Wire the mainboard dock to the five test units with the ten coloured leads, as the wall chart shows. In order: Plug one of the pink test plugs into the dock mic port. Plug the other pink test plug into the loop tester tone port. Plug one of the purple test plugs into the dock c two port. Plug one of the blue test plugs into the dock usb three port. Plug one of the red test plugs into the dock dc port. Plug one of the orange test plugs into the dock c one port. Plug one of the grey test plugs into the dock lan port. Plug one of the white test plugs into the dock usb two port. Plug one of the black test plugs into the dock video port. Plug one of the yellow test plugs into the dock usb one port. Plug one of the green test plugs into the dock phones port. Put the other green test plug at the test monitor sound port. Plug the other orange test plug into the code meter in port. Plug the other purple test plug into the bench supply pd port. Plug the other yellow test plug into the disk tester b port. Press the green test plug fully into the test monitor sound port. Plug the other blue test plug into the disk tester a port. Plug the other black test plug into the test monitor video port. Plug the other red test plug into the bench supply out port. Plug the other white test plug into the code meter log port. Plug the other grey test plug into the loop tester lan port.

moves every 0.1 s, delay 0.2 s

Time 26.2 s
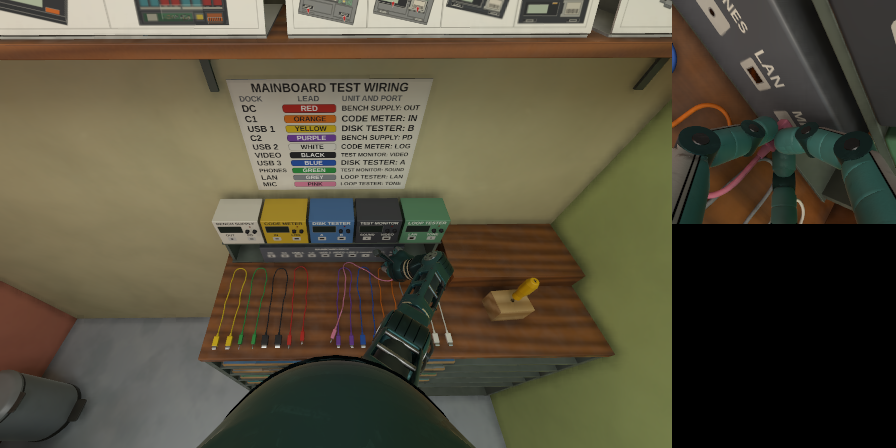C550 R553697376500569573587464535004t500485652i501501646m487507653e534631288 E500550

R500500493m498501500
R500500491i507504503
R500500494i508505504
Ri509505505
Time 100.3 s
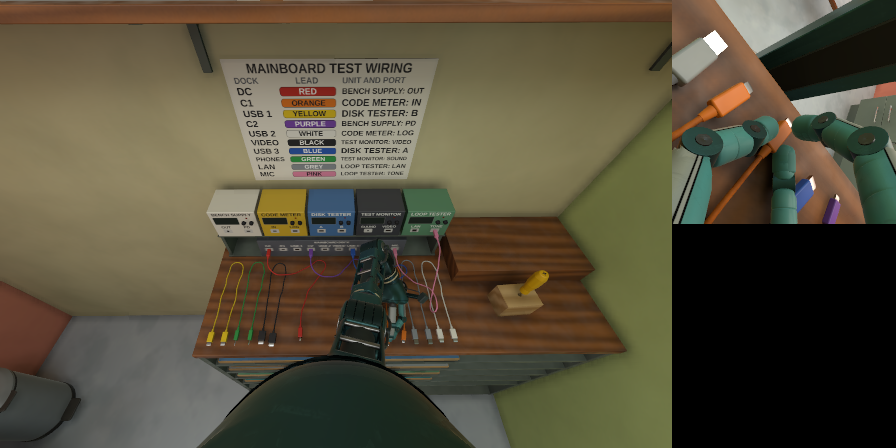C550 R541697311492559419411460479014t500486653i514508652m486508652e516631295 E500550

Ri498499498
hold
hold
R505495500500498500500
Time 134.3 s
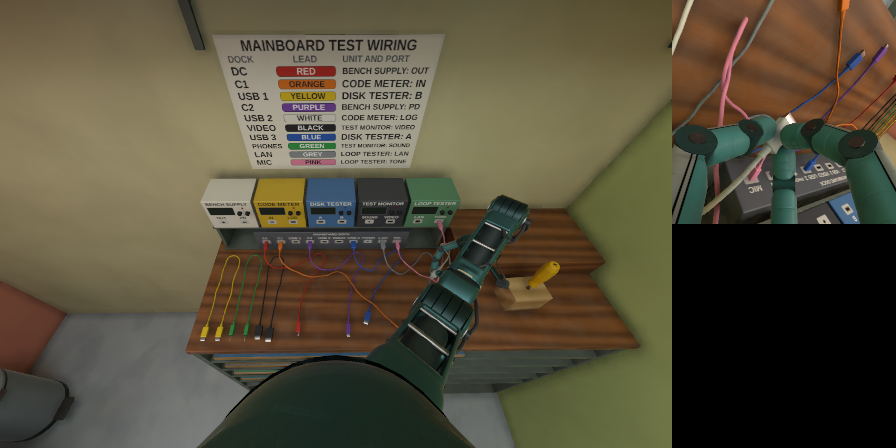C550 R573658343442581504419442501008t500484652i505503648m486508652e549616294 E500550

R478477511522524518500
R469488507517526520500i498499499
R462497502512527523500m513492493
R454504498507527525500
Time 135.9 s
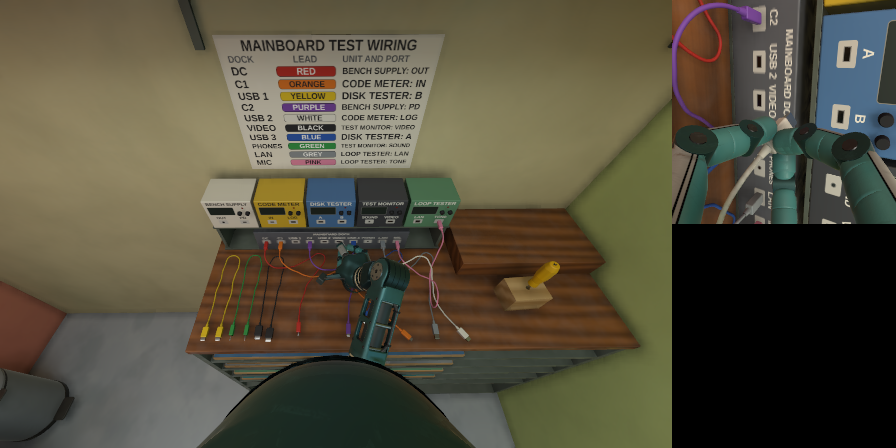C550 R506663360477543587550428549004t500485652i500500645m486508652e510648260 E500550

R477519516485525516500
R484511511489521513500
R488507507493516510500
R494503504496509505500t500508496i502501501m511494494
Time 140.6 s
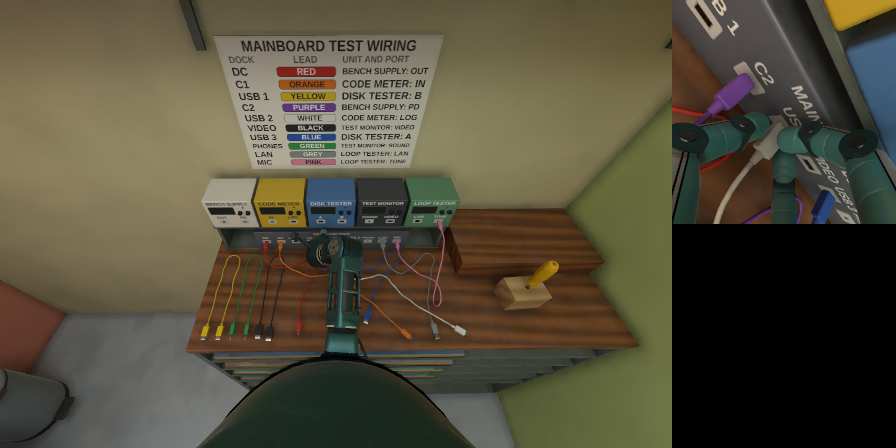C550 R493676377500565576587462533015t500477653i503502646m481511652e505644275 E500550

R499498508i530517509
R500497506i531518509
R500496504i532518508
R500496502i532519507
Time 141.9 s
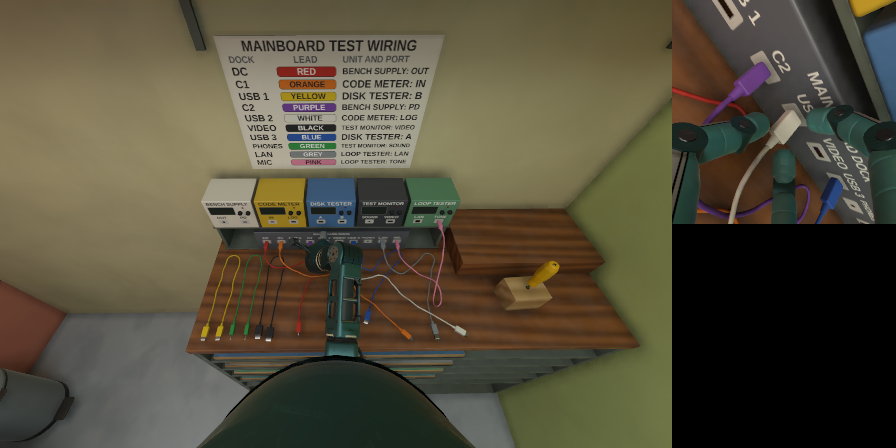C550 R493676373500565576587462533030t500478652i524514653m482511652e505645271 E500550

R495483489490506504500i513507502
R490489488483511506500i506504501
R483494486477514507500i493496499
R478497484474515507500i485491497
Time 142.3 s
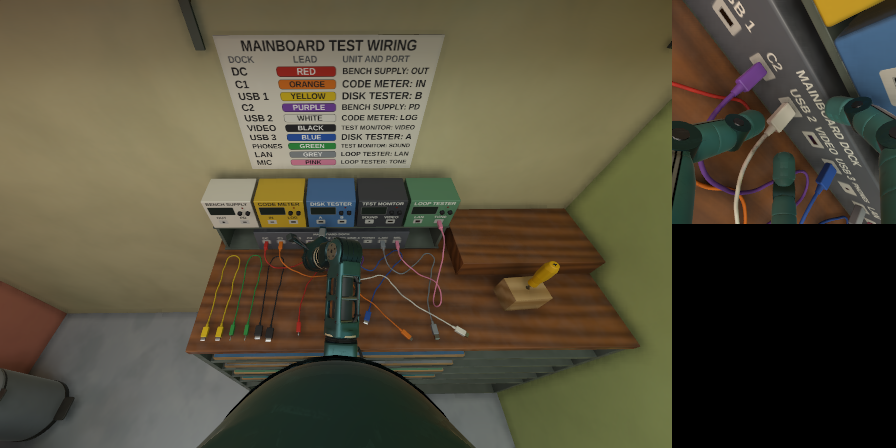C550 R492670369501569573588466532045t500475652i538522656m479512652e505645270 E500550

R475498482473516506500i484491496
R475499479473516505500i489494497
R475499476473516504500
R476499475473517503500
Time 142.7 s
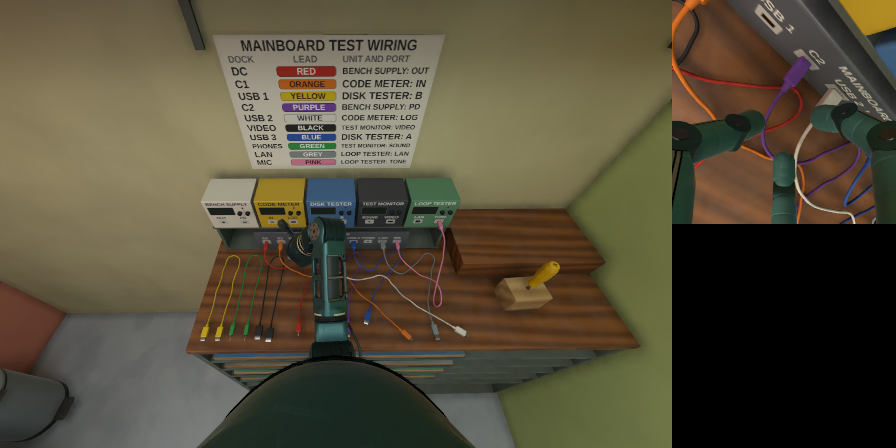C550 R483669360507591540597485519036t500475652i526515653m479512653e502642279 E500550

R475499474474517502500
R475500473474517502500
R476501472473517501500
R478502471473518500500
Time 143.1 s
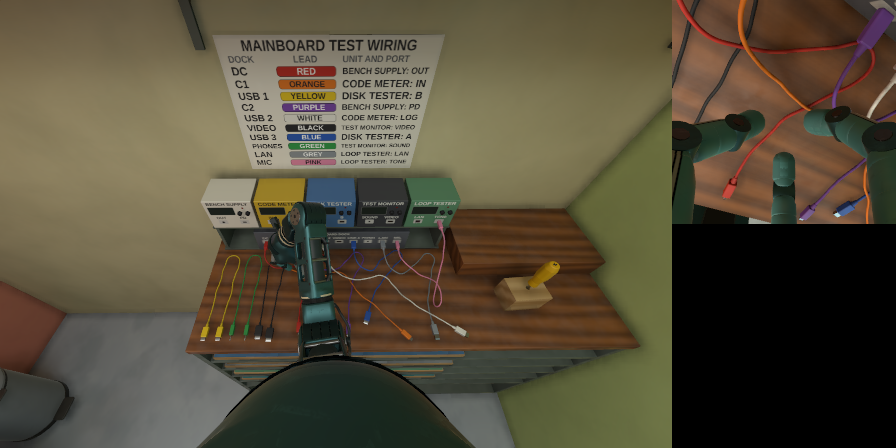C550 R473669349508600502600492500034t500475652i523513653m479512653e497637287 E500550

R479503470473517499500
R480506468473516497500
R480508466473516496500
R482510464473515495500
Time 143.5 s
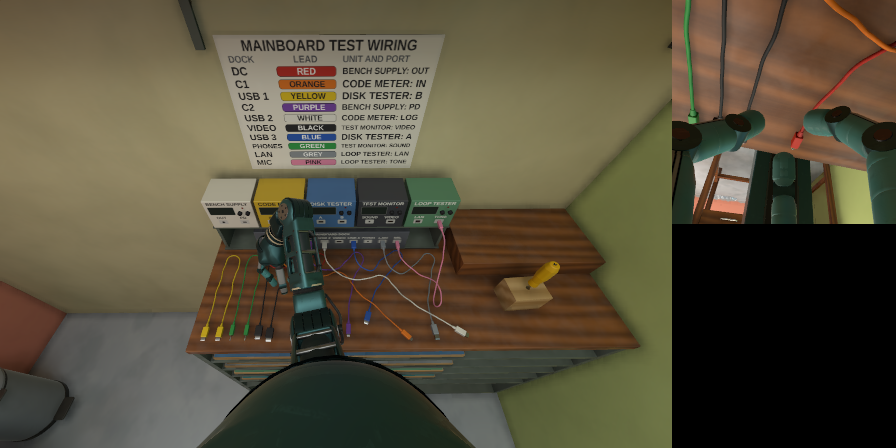C550 R464670335505593463597486480034t500475652i522513652m479512653e493634291 E500550

R488513465474514495500
R494514467477513495500
R498514474483510496500
R500510482489507497500
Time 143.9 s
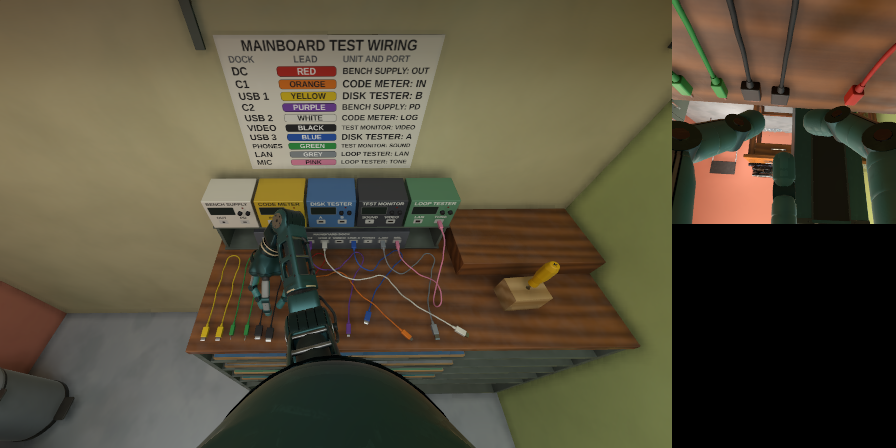C550 R458674320501572431590469469034t500475652i522513652m479512653e491633291 E500550

R500506491494503498500
hold
R500500501500500500500
hold
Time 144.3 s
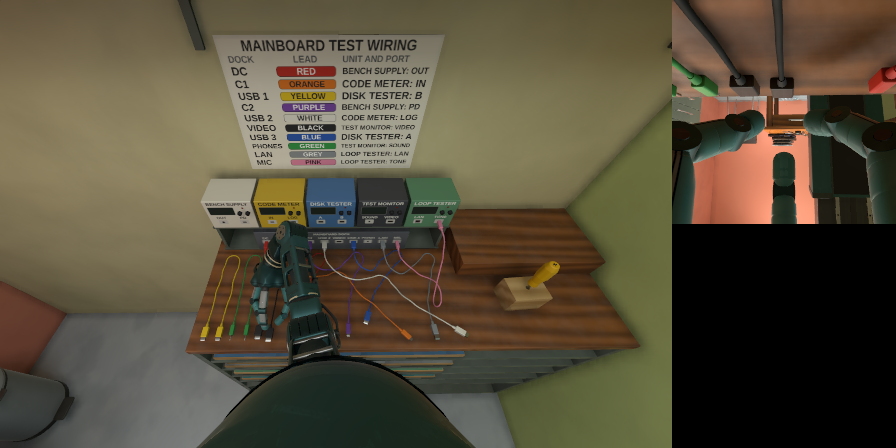C550 R458678313497561421585460466034t500475652i522513652m479512653e491635289 E500550

R501501501t500503500i497498500m502499500
R501506504500499500500t500504499i493496498m507496498
R501511507t500499500i499500500m501500500
R500514507501498500500t500503499i495497498m505497498
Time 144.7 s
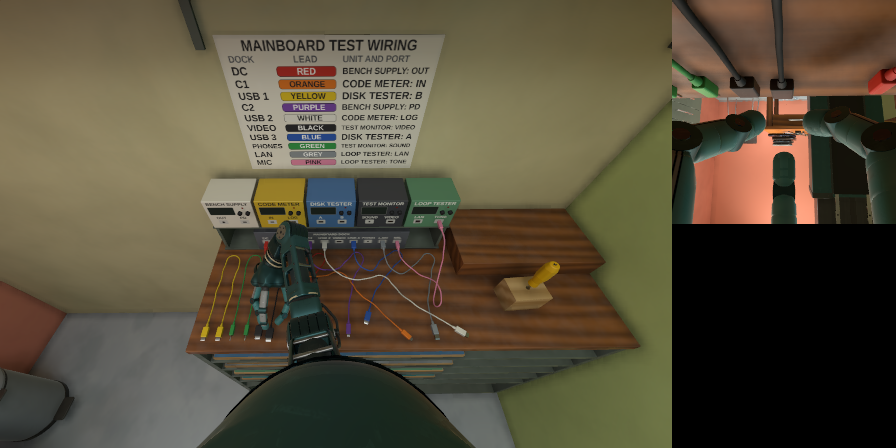C550 R458678314497562421585461466031t500476652i521512652m479512652e492635289 E500550

R500515503501498500500t500500501i501501501m498501501
R500513497
R500510491
R500505487
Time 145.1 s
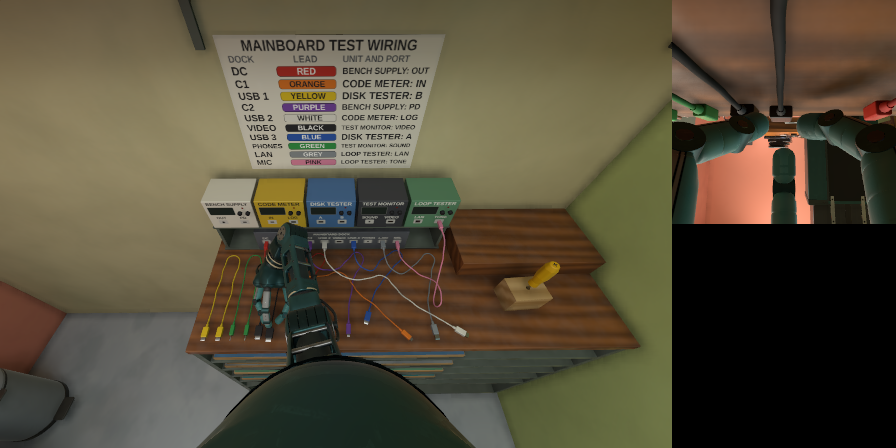C550 R458684315499562421586461468025t500478652i518510652m483510652e491633292 E500550

R500501486
hold
R500501497
hold
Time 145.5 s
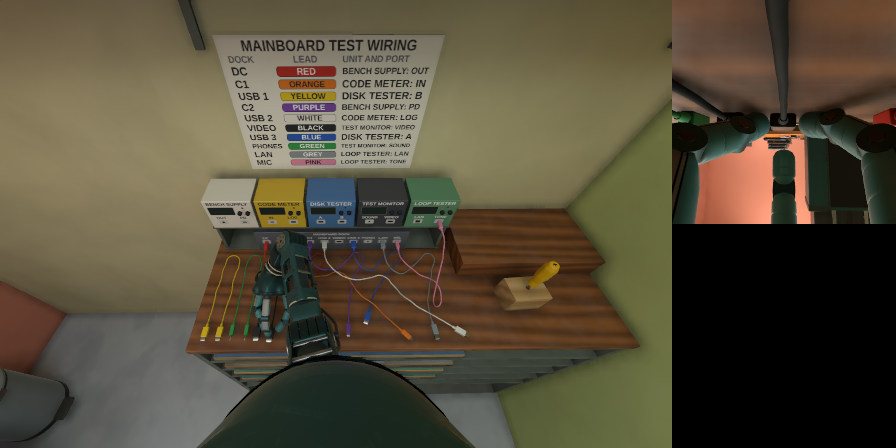C550 R458685311499562422586461468027t500478652i519511652m481511653e491636288 E500550

Rt500498501
Rt500503501i497498500m504498500
R500501498t500504501i496497500
R500502497t500505500m505497500
R500504497t500501499i498499499m501499499
R501506498t500504498i494497497m504497498
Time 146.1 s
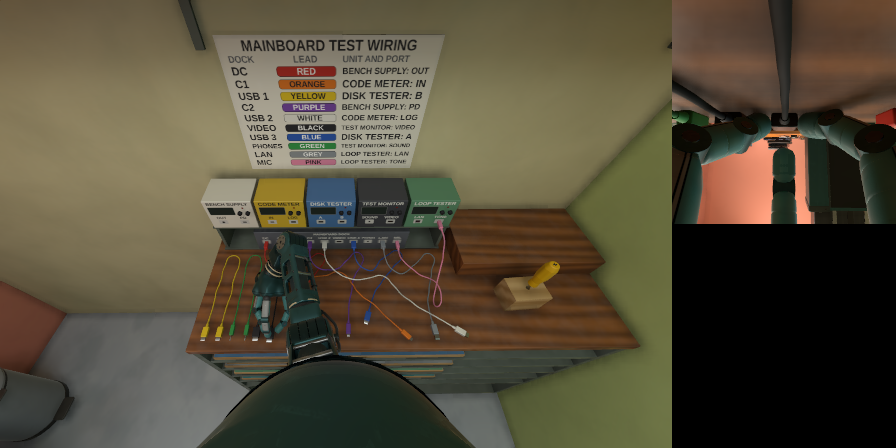C550 R458685311499562422586461468023t500481653i518510653m483510653e492636287 E500550

Rm504498497
hold
R500505499m502499499
hold
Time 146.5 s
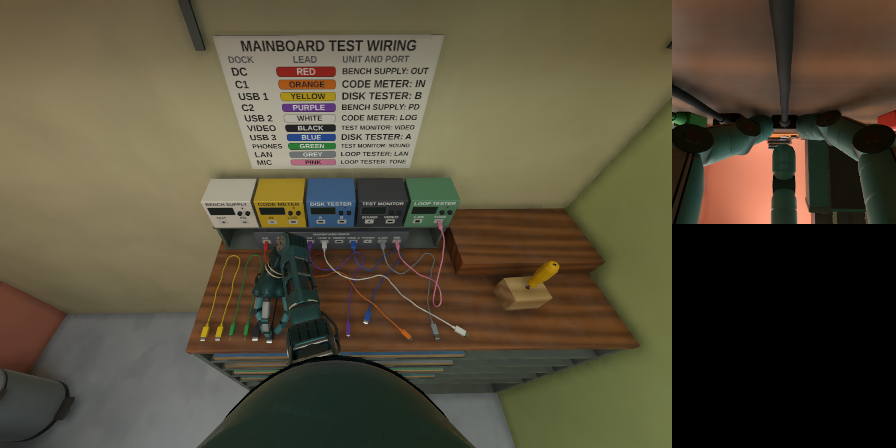C550 R458686311499562422586461468018t500482652i517510652m487507651e491637287 E500550

hold
R499499509504495497500t500504498i493496497m502499499
R498492520509490494500t500508497i488494495m506496497
R499483534516485492500t500510495i485491492m509495495
R501477542519481490500t500507497i490494495m503498498
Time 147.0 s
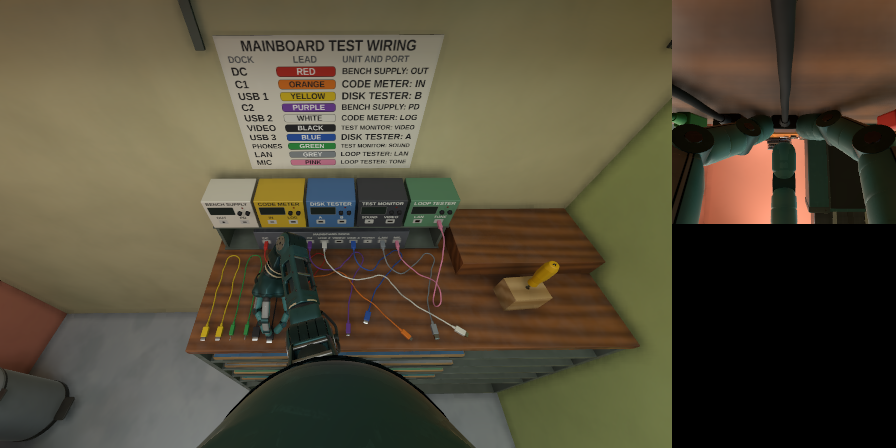C550 R458686311501563423587460469016t500482652i517510652m489506650e491636288 E500550

R504475544521477487500t500504498i494497497m496502502
R508477541520475484500t500505498i493496497m495503503
R514481537520474482500
R518485534519474481500t500507497i491495496m501500500
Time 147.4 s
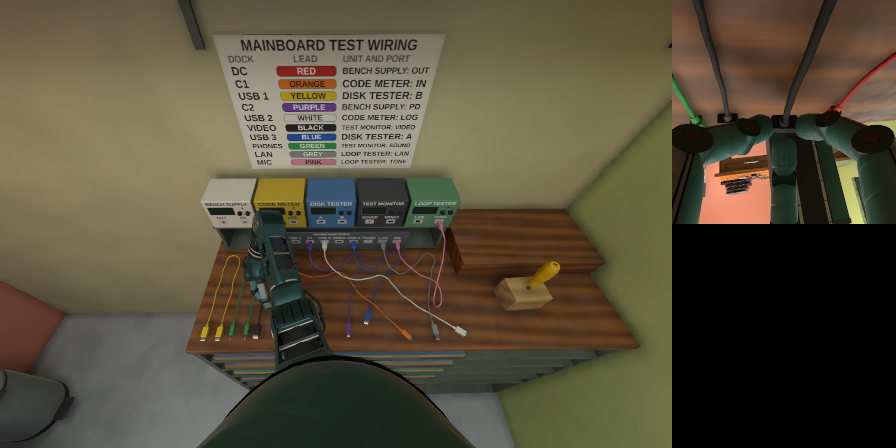C550 R459678327529578444587454481012t500482652i516509652m494503647e483629295 E500550

R523487532518474482500t500508497i490494495m503498498
R527487530516473482500t500509496i488494494m504498497
R530489526513471481500t500510495i487493493m505497497
R532492522509470481500t500511495i486492492m504497497
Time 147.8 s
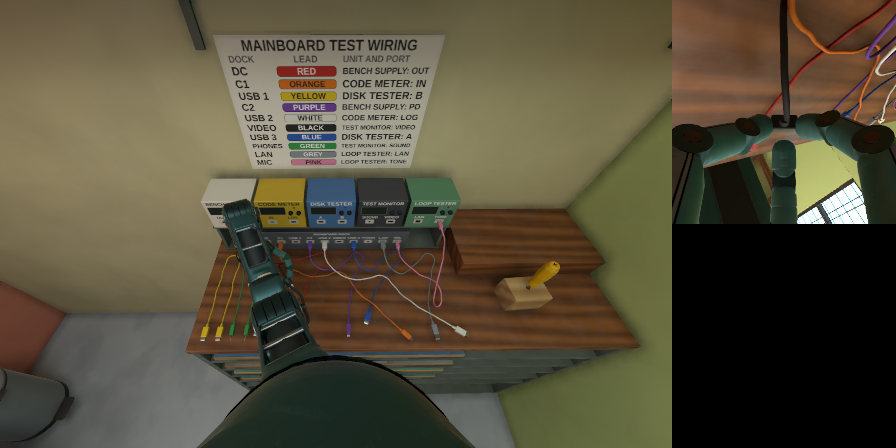C550 R467671343562577482577437496014t500482652i516509652m492505649e476626295 E500550

R532496519505469481500
R532498516501468482500m501499499
R531500513496467483500
R529500512493468483500t500509496i488493494m498501502
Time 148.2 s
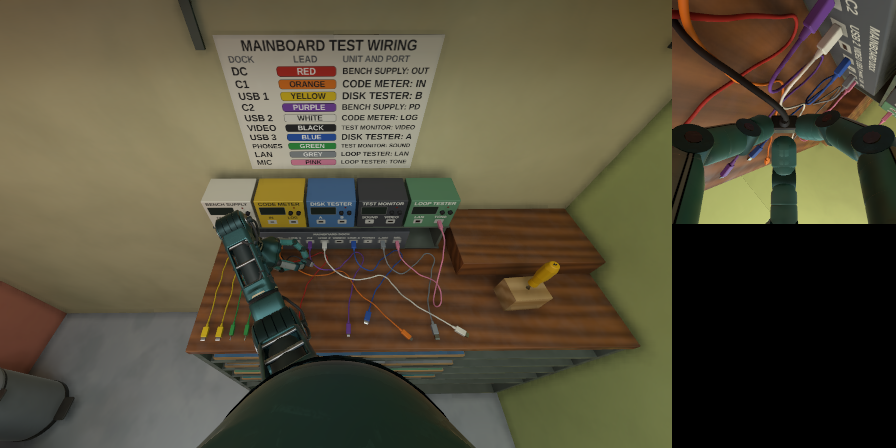C550 R480667354578558522557419515009t500483652i516509652m497502645e478632288 E500550

R526501510490468484500t500508497i490494495m497502503
R522501509489469484500t500504499i494497498m493504505
R519501508488469485500
R516501508487469485500t500505498m496502502
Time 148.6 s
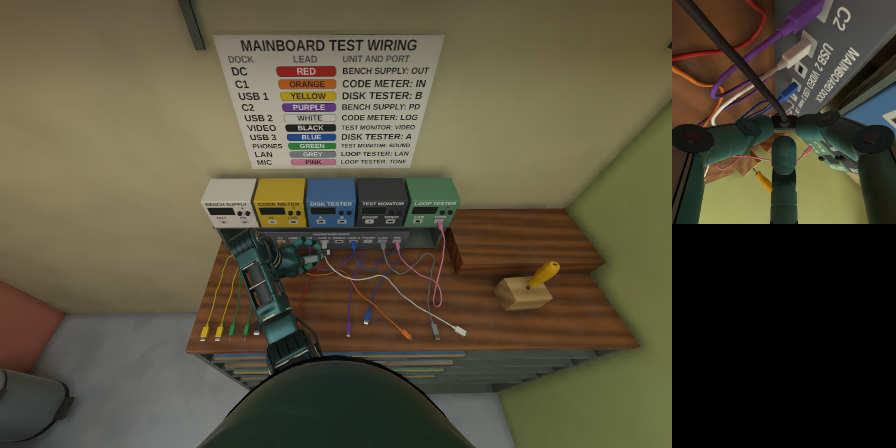C550 R492667360572544553524412541010t500482652i516509652m496502646e484639280 E500550

R515503508487468486500
R514506508487468487500
R513509505487469487500
R512510504487469487500
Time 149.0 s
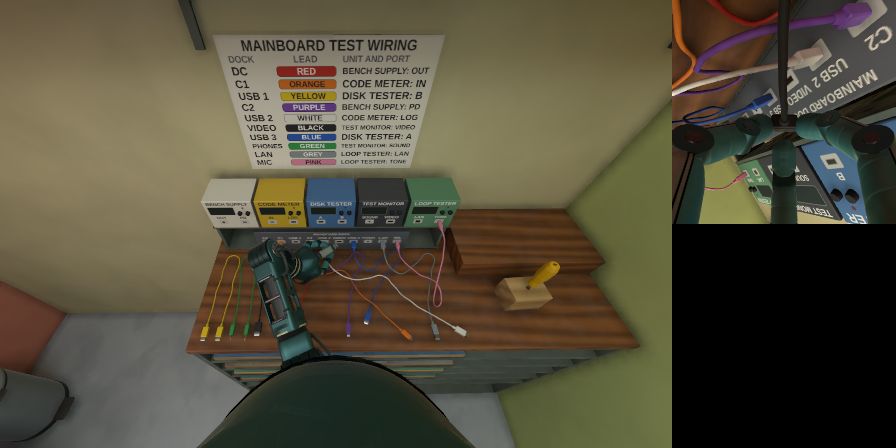C550 R498667364553542574484420557015t500482652i516510652m491505650e491643273 E500550

R511510504487468486500
R510508506487468486500
R509507506488470486500
R508506506489472487500
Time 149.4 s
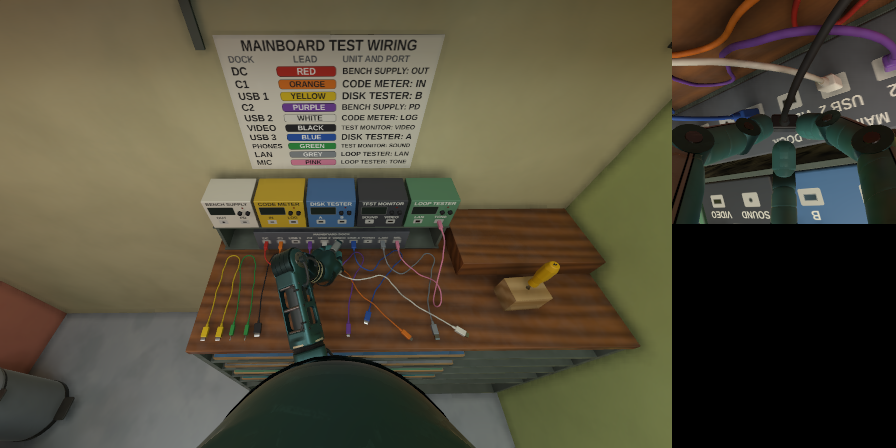C550 R503671367525549583445437554015t500482652i517510652m490505650e497646267 E500550

R507505505492477489500
R505503505494483492500
R503502503497490496500
hold
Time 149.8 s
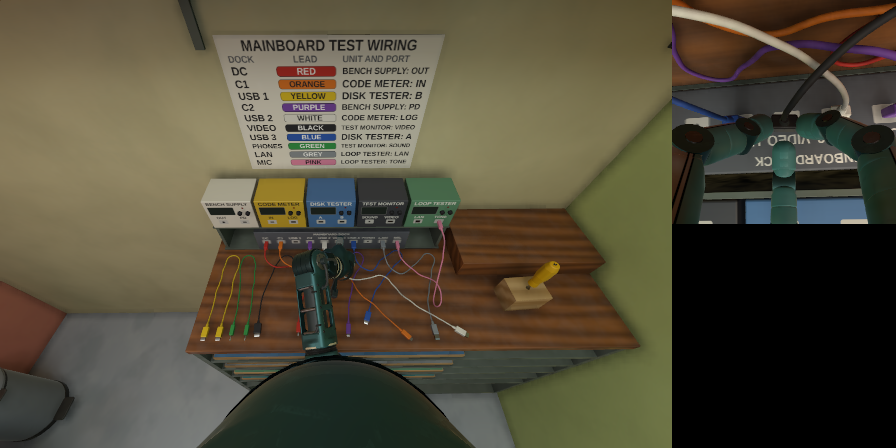C550 R505674369503559580417456535015t500482652i517510652m490505650e500647265 E500550

hold
hold
R498501503499501500500
R497501506
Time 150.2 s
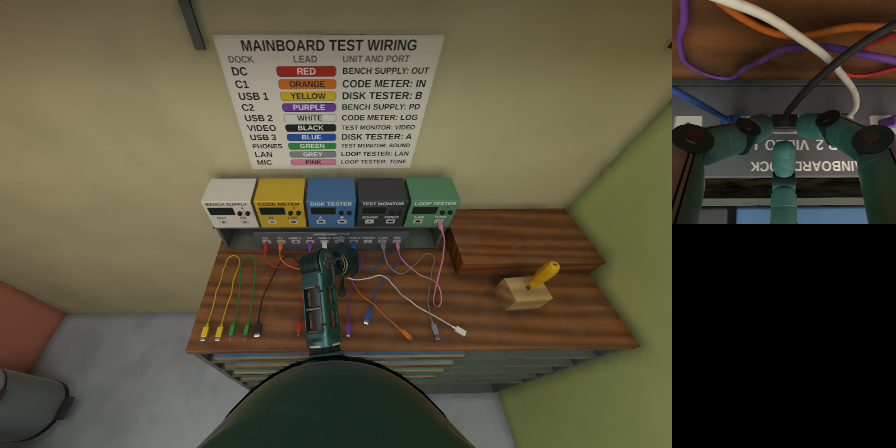C550 R506674370498561579413460528015t500482652i517510652m490505650e501647266 E500550

R498501506499500500500
R499501504499500500500
R500500504
R500499504
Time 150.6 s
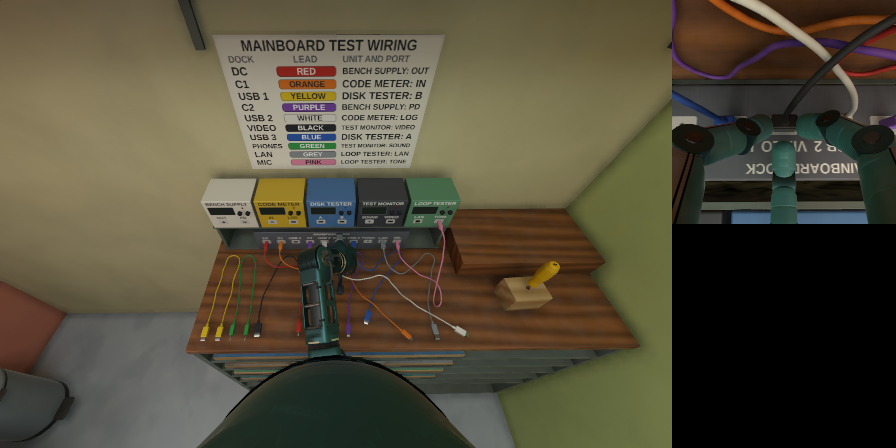C550 R505675371498562578413461529015t500482652i517510652m490505650e500646268 E500550

hold
R500500504i493496496m500500499
Rt500506497i491495495m502499498
Rt500508497i490494495m503498498
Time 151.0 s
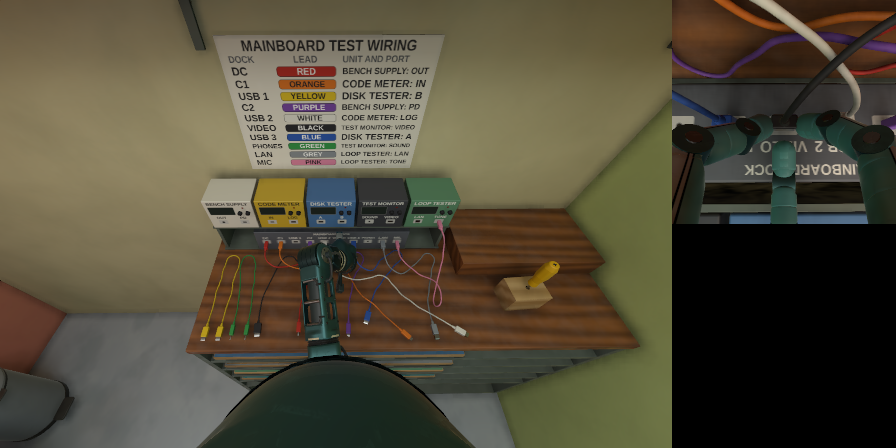C550 R505675373498563578413461530015t500482652i517510652m490505650e500645269 E500550

Rt500509496i489493495m504498498
R500500502t500510496i487493494m505497498
Rt500513494i483490491m507496496
R500501504t500519490i476486485m513493491
